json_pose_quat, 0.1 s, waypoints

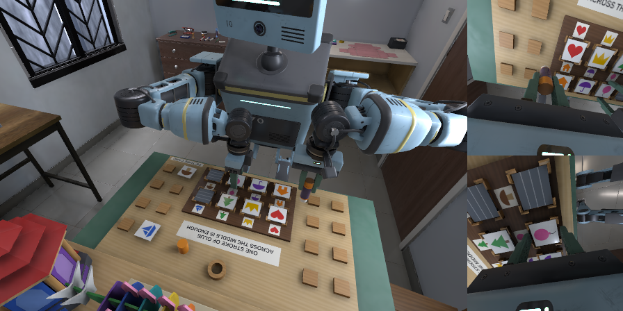R 366 -36 893, 0 0 -100, -100 -1 0, 58. L 407 178 967, 0 0 -100, 0 -100 0, 24. Base. Camera 880 101 1434, -74 -22 -64, -30 95 2
{"right": {"position": [0.366, -0.036, 0.893], "rotation": [0.001, 0.710, -0.704, 0.001], "gripper": 0.058}, "left": {"position": [0.407, 0.178, 0.967], "rotation": [0.001, 1.000, 0.000, 0.002], "gripper": 0.024}, "base": [0.000, 0.000, 0.000]}

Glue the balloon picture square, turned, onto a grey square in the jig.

{"right": {"position": [0.367, -0.037, 0.901], "rotation": [0.001, 0.713, -0.702, 0.002]}, "left": {"position": [0.407, 0.177, 0.967], "rotation": [0.001, 1.000, 0.000, 0.001], "gripper": 0.015}}
